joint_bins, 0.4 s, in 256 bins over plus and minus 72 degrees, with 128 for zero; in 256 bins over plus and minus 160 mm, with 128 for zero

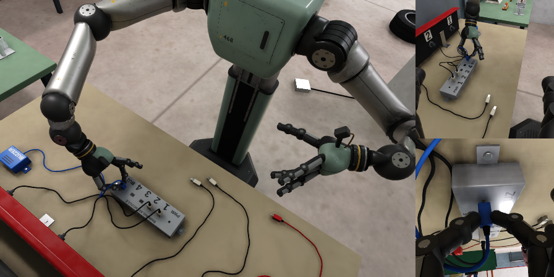R joints 82 29 -97 61 -61 31 -58, 630 -110 66, -9 57 -82, -99 -9 5, 8, tips 0 -13 144, 23 77 146, 0 13 146, -23 78 145. L joints -13 62 41 126 -67 41 150, 419 262 358, 30 -91 -28, -95 -30 -4, 126, tips 0 76 145, 23 -103 129, 0 -74 147, -23 -103 129. Torso joints 794. Base. Camera 826 247 853, -54 -23 -81, -54 83 12

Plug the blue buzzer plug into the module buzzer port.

128 127 128 127 128 128 128 0 128 136 119 128 128 128 128 120 113 128 128 128 128 128 128 128 128 128 128 255 128 128 128 128 128 128 128 128 128 128 128 128 128 128 128 128
